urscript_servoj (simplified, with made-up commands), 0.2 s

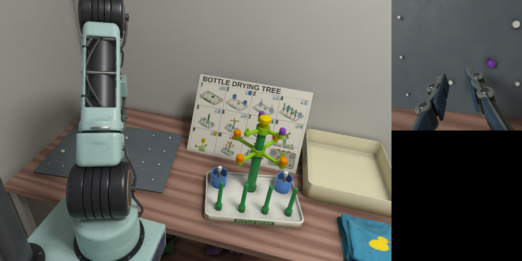R joints -21 39 8 89 -7 53 5, 521 242 109, -1 -2 -100, -44 90 -1, 30. Torso joints 341. Base. Camera -325 -262 747, 80 19 -57, 27 -96 5
servoj([-0.3719, 0.6813, 0.1317, 1.5478, -0.1184, 0.9324, 0.0950])
rq_move(200)
set_torso([0.341])
set_base([0.000, 0.000, 0.0000])

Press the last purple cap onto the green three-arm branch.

servoj([-0.4314, 0.7384, 0.1505, 1.5226, -0.1368, 0.8964, 0.1029])
